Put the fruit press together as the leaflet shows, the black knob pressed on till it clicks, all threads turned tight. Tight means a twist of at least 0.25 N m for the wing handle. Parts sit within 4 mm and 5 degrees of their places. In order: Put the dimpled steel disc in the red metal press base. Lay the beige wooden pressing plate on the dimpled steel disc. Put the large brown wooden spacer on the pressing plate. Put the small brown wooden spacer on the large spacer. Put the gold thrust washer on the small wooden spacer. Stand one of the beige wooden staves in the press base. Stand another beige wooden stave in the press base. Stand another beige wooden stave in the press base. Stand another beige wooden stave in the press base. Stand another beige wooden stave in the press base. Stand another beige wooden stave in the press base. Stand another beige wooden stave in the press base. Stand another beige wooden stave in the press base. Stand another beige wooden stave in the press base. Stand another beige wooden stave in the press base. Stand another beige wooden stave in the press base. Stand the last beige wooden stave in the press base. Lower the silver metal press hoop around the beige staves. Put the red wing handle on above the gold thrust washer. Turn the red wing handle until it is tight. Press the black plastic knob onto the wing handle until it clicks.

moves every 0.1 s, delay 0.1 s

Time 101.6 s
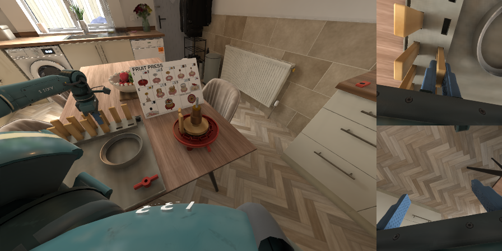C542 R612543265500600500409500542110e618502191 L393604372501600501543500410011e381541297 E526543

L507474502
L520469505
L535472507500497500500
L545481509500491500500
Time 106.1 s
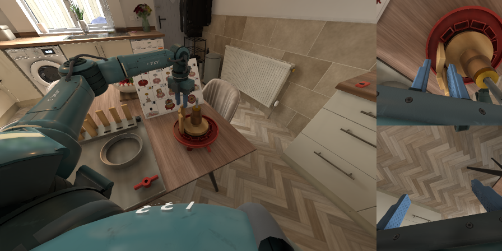C542 R612544265500600500409500542110e618503191 L493584382502600501583499444031e430536339 E526543

L459478494500506501500
L450489493500507500500
L447495492500507500500
L447497492499507500500
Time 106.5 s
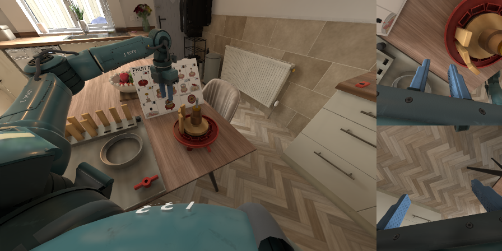C542 R612544265500600500409500542110e618503191 L474575380501600501578500437033e418533334 E526543

L447498492499507500500
L447500492500507500500
L447501492500507501500
L447502492499507501500
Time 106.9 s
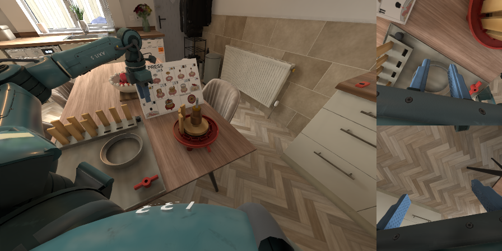C542 R612544265500600500409500542110e618503191 L451574376501600501571500429033e401535323 E526543

L447503492499507500500
L447504492500507500500
L447505492500507501500
L447506492500507501500
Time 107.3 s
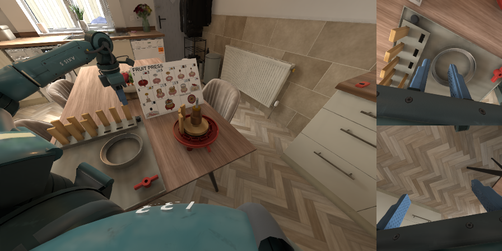C542 R612544265500600500409500542110e618503191 L428576373501600501562500422033e389538311 E526543

L447507492500507500500
L448508492500507500500
L448509492500507500500
L448510493500507500500e491505480
